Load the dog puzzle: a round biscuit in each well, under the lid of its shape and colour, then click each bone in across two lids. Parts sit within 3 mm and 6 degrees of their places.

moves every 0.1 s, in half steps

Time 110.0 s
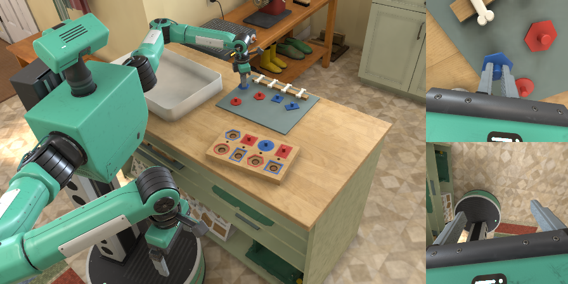C543 R462692362501600500461500408110e375653331 L513756614501600500520500402014e424691640

L476484396500486500500e520498498
L476496390500486500500e530496496
L476498388500486500500e538490497
L477498389499486501500e551490493
L476498390499486501500e557490490
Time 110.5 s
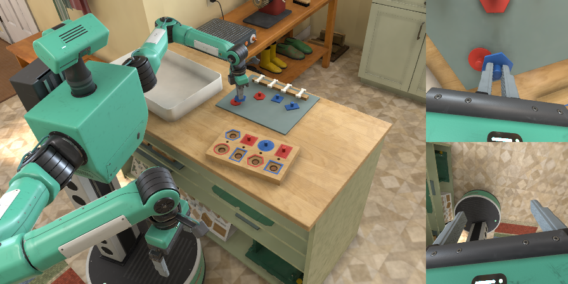C543 R462692362501600500461500408110e375653331 L508754589501600501532501405014e432689639

L476498390500486500500e565486487
L474498389499486499500e571484482
L474498389497486500500
L477496389497486500500
L476500390500486500500
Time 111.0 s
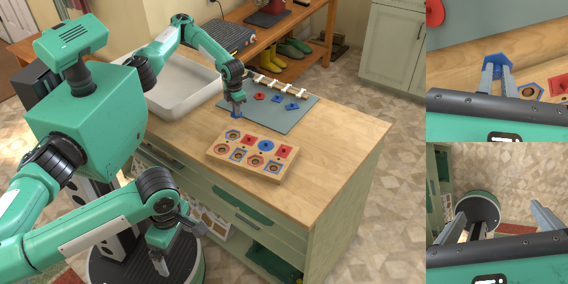C543 R462692362501600500461500408110e375653331 L501754557500600501545500411014e451685634

L476500393500486500500
L478502405497486500500
L482504420497488500500
L487508446500490500500
L491512470500494500500e536492474
